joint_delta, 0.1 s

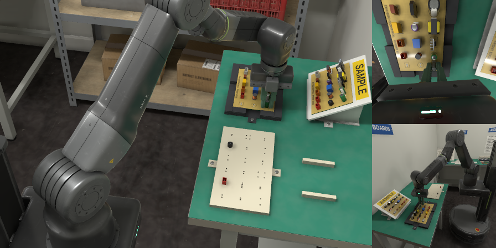R joints -55 54 63 0 63 -37, 464 473 19, 0 0 -100, 100 5 0, 12. Torso joints 381. Base. Camera 374 -618 960, -9 72 -69, 99 14 1

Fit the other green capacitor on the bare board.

R500500501501499499515 B500500500
